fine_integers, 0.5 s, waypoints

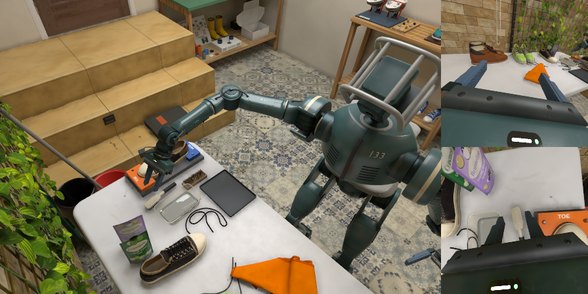R 606 -531 854, 57 3 -82, 7 -100 1, 44. L 326 337 939, 88 -47 -7, -48 -87 -10, 110. Base. Camera 931 163 1759, -51 -50 -70, -69 72 -1
60649,-53068,85393,-29814,-1080,-9427,4379,32600,33673,93884,20296,-6197,19404,11000,0,0,0

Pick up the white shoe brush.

63255,-52813,78672,-29638,-1442,-9421,4379,32583,33655,93913,20297,-6198,19404,11000,5,1,0
